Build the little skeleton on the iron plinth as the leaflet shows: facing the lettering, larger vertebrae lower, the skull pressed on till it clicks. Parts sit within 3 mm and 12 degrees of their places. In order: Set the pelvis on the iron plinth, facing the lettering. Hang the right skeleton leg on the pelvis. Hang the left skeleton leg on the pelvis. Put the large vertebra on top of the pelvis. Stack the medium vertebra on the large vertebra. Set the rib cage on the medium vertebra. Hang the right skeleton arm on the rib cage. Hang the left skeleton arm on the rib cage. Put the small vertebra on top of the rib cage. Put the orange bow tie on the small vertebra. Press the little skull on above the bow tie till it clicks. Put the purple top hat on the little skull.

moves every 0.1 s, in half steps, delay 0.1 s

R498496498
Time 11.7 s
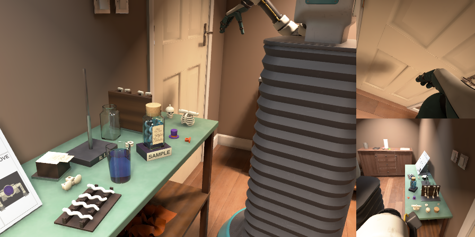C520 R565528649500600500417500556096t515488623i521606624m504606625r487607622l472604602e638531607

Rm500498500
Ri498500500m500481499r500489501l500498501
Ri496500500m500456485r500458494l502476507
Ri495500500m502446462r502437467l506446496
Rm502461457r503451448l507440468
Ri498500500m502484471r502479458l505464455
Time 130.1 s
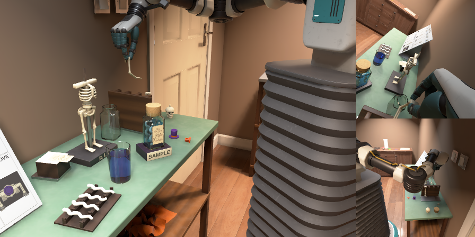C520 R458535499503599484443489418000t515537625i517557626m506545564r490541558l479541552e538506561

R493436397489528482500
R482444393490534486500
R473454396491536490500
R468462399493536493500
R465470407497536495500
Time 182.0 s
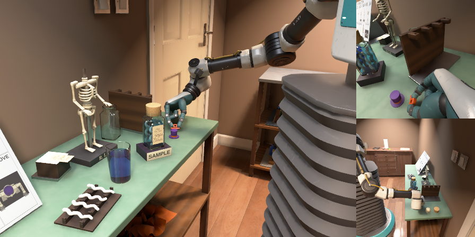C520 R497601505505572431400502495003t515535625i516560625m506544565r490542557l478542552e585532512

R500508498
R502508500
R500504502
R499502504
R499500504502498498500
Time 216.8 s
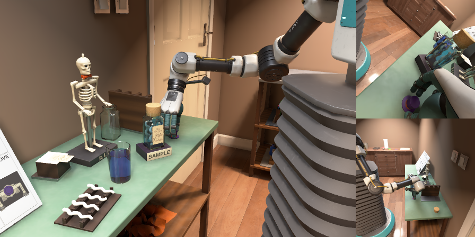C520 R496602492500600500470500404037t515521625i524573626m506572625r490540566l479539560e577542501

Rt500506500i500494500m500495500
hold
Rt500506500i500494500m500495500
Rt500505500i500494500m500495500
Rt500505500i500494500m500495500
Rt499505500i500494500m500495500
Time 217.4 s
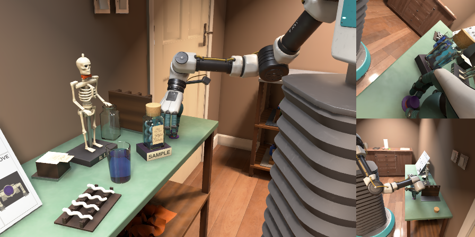C520 R496602492500600500470500404021t516529625i524564626m506565625r490540566l479539560e577542501

Rt499505500i500494500m500495500
Rt500502499i500498499m500499500
Rt501507498i499497499m500498499r500500499l500500499
Rt502512496i499496498m500497498r500500497l501500497
Rt502513496i499494498m500495498
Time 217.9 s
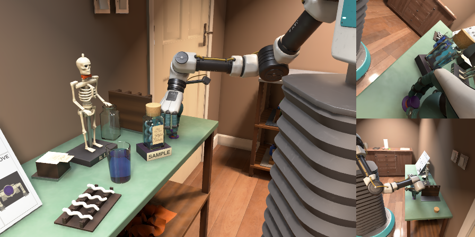C520 R496602492500600500470500404016t515530625i524561626m506562625r490540566l478539559e577542501

Rr500500497l501501497
R502486498i498493498m499494498r500500497
R502468498r500500497l500500498
R500446498r500500497l500500498
R499430494
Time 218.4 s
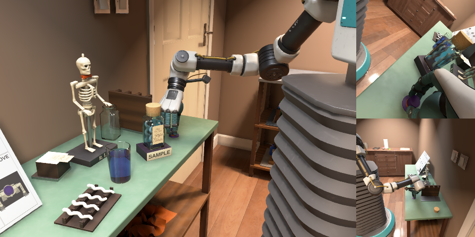C520 R496598492500600500470500405015t515531624i524561626m506562625r490540561l479540555e578540504

R496412485500502498500r500501497l500501498
R494402477501504494500
R483396469503508494500
R467396466505514495500r500501498l500501498
R449398465507524497500
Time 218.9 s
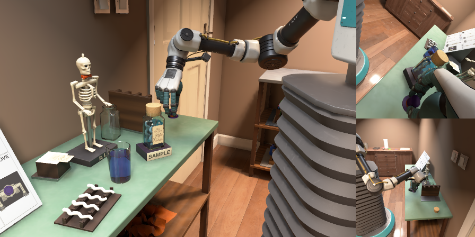C520 R494577488502600502467502406015t515531624i524561626m506562625r490541558l478541553e576533509

R435406467508530499500
R424414467506536501500r499502499
R420420468504538503500
R418420468501540504500
R421420466501540504500
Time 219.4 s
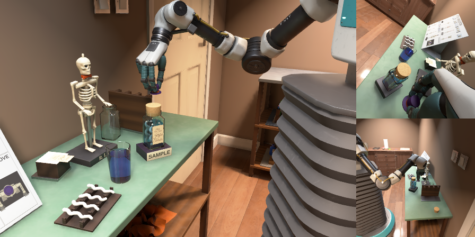C520 R477556481504600505443506418015t515531624i524561626m506562625r490543556l478542551e558537496

R421418464499540504500
R425418463497538504500
R425416461497536504500
R427416461497536504500
R429420462497532504500
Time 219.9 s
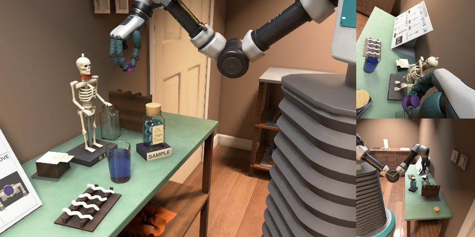C520 R460539473503600502421503439015t515531624i524561626m506562625r490543556l478542551e540535480

R431422462497530504500
R437434463499524504500
R441450466499518504500
R450474469502512502500
R464496474
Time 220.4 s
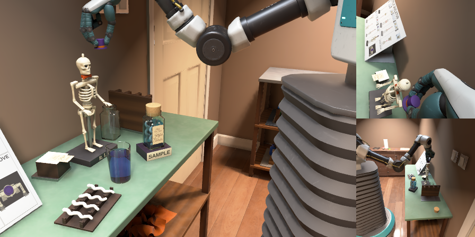C520 R441522464501600499409500459015t515531624i524561626m506562625r490543556l478542551e522521461

R481508481502504500500
R494506489
hold
hold
hold
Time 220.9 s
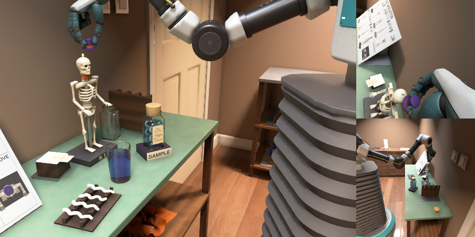C520 R438523461501600500408501462015t515531624i524561626m506562625r490543556l478542551e521520457

hold
R495496481499500504500
R490498466497500506500
R488504463
R494510475
R496510487500500502500
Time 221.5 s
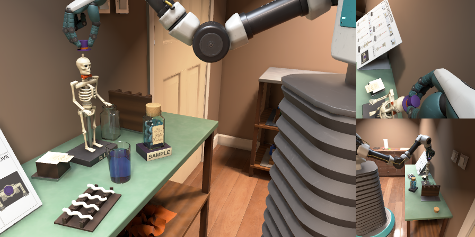C520 R435524455498600499408498461015t515531624i524561626m506562625r490543556l478542551e521521454

R499508496
R500504500
R500504500
R500504498
R502504498t500511497m500494497
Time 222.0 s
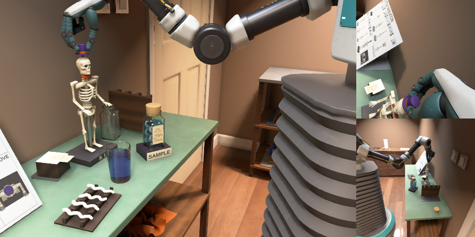C520 R434526455497600499408497461015t515531624i523561626m506562625r490543556l478542551e522522453

hold
hold
hold
R502496498
R503498496504500503500
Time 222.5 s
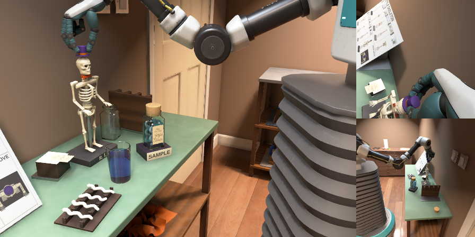C520 R434527455498600499408497461015t515531624i523561626m506561625r490543556l478542551e522523454

R503502496
R503506496
hold
hold
hold
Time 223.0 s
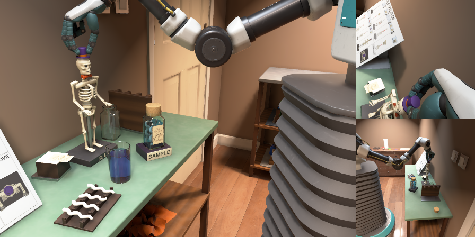C520 R435528455497600500408497461015t515531624i523561626m506561625r490543556l478542551e522524453

Rt501509498i500495498m500496498
Rt500503499i500498499m500499499
Rt500499500i500501500m500501500
Rt500497500i499504500m500503500
Rt500496500i499506500m500505500
Rt500490500i500512500m500510500r500498504l501498502
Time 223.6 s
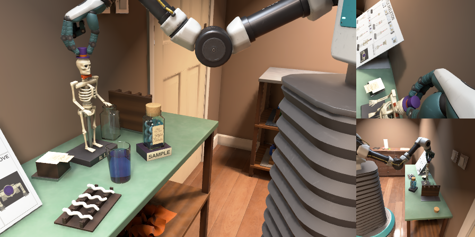C520 R434528455497600500408497461020t514528624i523563625m506564625r490543556l478542551e522524453

Rt501493500i500509500r500499504l501497503
Rr500498507l500499504
Ri500501500r500500504l500499503
Rr500500504
Rm500500501r500500502l501500502
